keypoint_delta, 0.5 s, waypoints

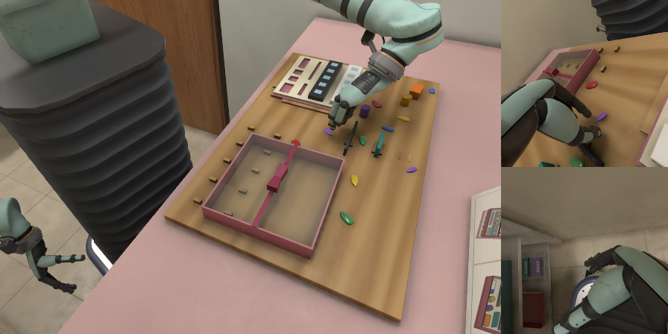R -427 704 311, 88 47 -3, -44 80 -41, 81, tips 13 -10 103, 18 89 104, 3 90 105. L 167 411 491, -14 99 7, 77 6 64, 8, tips 13 -25 105, 13 -54 105, 6 -37 62. Base. Camera 1255, -2 74 67, 100 2 0

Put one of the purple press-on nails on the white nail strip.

R500500500500500501500500501t500500500i500500500m500500500 L500504485499497516506501521t500500500i499500500m500500500 B500500500
